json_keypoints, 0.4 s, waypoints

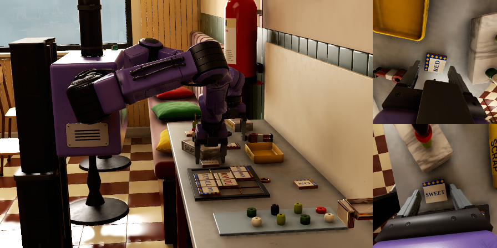R 390 146 783, -2 34 -94, 100 4 0, 72. L 489 349 798, 0 0 -100, -100 -5 0, 72. Base. Camera 230 -1532 1296, 5 97 -23, 100 -6 -2
{"right": {"points": [392.6, 104.8, 896.1, 344.2, 144.1, 783.7, 436.4, 148.1, 783.3]}, "left": {"points": [488.7, 348.6, 918.2, 442.7, 346.5, 798.2, 534.8, 350.8, 798.2]}, "base": [0.0, 0.0, 0.000]}

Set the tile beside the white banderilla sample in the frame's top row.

{"right": {"points": [392.2, 105.2, 893.9, 354.9, 144.9, 781.4, 425.1, 147.9, 781.1]}, "left": {"points": [488.5, 348.6, 918.2, 442.5, 346.5, 798.2, 534.5, 350.8, 798.2]}, "base": [0.1, 0.0, 0.000]}
